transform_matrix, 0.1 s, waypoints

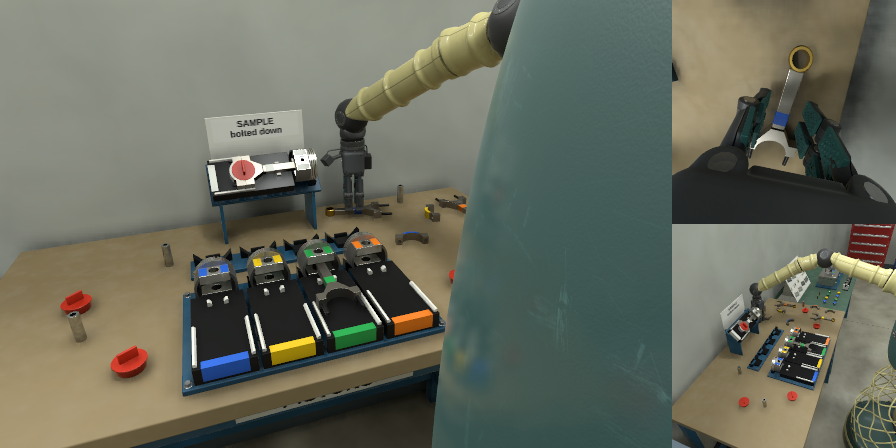R 969 -412 38, 0 0 -100, 85 -53 0, 44. Base. Camera 62 226 473, 77 -49 -41, -55 -83 -4
matrix: 0.527 0.850 0.003 0.969 0.850 -0.527 0.000 -0.412 0.002 0.003 -1.000 0.038; gripper: 0.044
base: 0.000 0.000 0.000

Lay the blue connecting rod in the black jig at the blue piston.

matrix: 0.522 0.853 0.007 0.969 0.853 -0.522 0.004 -0.412 0.007 0.003 -1.000 0.028
base: 0.000 0.000 0.001
